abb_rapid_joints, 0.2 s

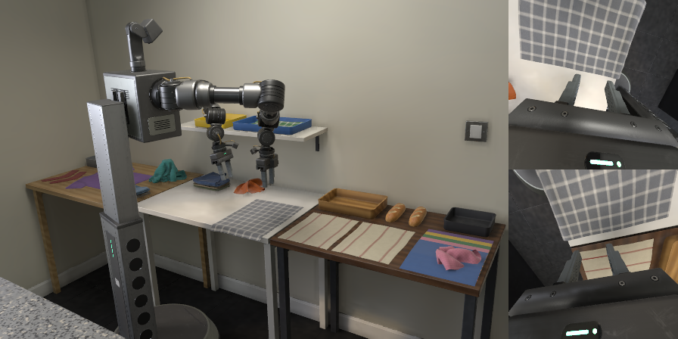R joints 91 51 -123 112 -59 -11 39, 430 -367 1007, 0 0 -100, 95 32 0, 46. L joints 83 -17 -114 94 -57 -16 128, 360 -145 1006, 7 -23 -97, -95 -32 0, 46. Torso joints 941. Base. Camera -759 -1875 1645, 57 77 -29, 79 -61 -6
T_ROB_R: MoveAbsJ [90.9,51.0,-123.0,111.8,-59.5,-10.9,38.9], vmax, fine, tool0;
T_ROB_R: g_MoveTo 46.2;
T_ROB_L: MoveAbsJ [83.4,-17.2,-114.2,94.0,-57.1,-16.4,127.6], vmax, fine, tool0;
T_ROB_L: g_MoveTo 45.8;
Set_torso [941.3];
Set_base [0.0,0.0,0.0];

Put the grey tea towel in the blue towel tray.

T_ROB_R: MoveAbsJ [84.3,49.8,-124.1,106.6,-53.5,-14.0,34.7], vmax, fine, tool0;
T_ROB_L: MoveAbsJ [74.6,-16.9,-114.8,87.7,-56.9,-21.3,120.4], vmax, fine, tool0;
Set_base [0.1,0.0,0.0];
